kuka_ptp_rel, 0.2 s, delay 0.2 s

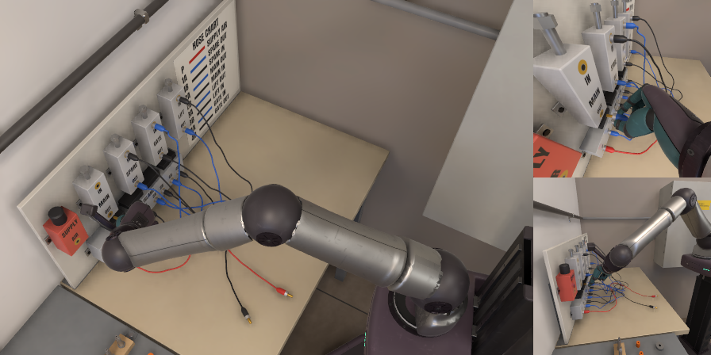R joints -9 60 -1 62 121 -60 -19, 753 -56 190, 58 -17 -80, -29 -96 0, 2, tips 14 35 124, 16 59 126, 7 45 64, -10 43 57, -22 41 52. Torso joints 790. Base. Camera 245 507 1280, 16 -57 -80, -96 -27 0

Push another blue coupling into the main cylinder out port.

GRIP(0.0)
